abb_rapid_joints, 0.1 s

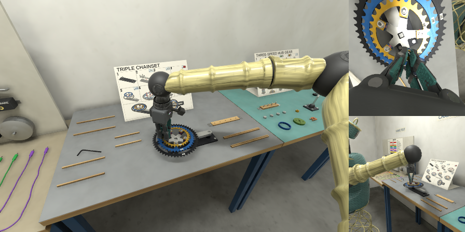R joints 111 23 78 111 -73 -80 12, 612 77 936, 0 0 -100, -95 31 0, 8. Torso joints 520. Base. Camera 137 5 1384, 81 5 -59, 6 -100 0
MoveAbsJ [111.5,22.9,77.7,111.1,-72.7,-80.1,12.3], vmax, fine, tool0;
g_MoveTo 8.0;
Set_torso [519.9];
Set_base [0.0,0.0,0.0];

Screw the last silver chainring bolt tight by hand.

MoveAbsJ [113.9,22.6,74.9,110.9,-71.4,-77.8,38.1], vmax, fine, tool0;
g_MoveTo 0.2;
Set_torso [517.9];
